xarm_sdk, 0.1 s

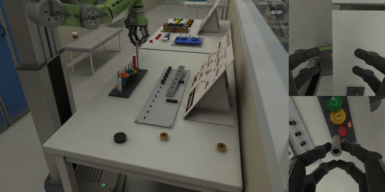R 350 156 184, 0 -1 -100, -90 43 0, 12, tips 18 -15 146, 18 14 146, -18 6 143, -18 -6 144. L 276 510 170, 0 0 -100, 98 -19 0, 59, tips 18 38 138, 18 -37 138, -18 -38 138, -18 38 138. Base. Camera 529 -1045 544, -12 86 -49, 99 12 -3
right.set_servo_cartesian([349.5, 155.6, 184.4, -179.9, -0.4, -115.7])
right.set_gripper_position(83)
right.move_thumb(18.4, -14.7, 146.2)
right.move_index(18.4, 13.7, 146.2)
right.move_middle(-18.4, 5.7, 143.5)
right.move_ring(-18.4, -5.9, 143.5)
left.set_servo_cartesian([276.1, 510.2, 170.1, -179.9, 0.0, 79.0])
left.set_gripper_position(396)
left.move_thumb(18.3, 37.5, 137.7)
left.move_index(18.4, -37.2, 137.8)
left.move_middle(-18.4, -37.9, 137.9)
left.move_ring(-18.4, 37.9, 138.0)
base.move(0.0, 0.0, 0.0)

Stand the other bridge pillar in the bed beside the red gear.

right.set_servo_cartesian([342.7, 181.2, 189.7, -180.0, 0.2, -108.2])
right.set_gripper_position(0)
right.move_thumb(18.4, -3.1, 141.7)
right.move_index(18.4, -3.2, 139.0)
right.move_middle(-18.4, -3.1, 139.1)
right.move_ring(-18.4, 2.8, 139.1)
left.set_servo_cartesian([276.3, 510.4, 169.8, -179.9, 0.0, 79.0])
left.set_gripper_position(397)
left.move_thumb(18.2, 38.5, 137.9)
left.move_index(18.4, -37.6, 138.0)
left.move_middle(-18.4, -37.8, 138.0)
left.move_ring(-18.4, 38.0, 137.9)
base.move(0.0, -0.1, 0.0)
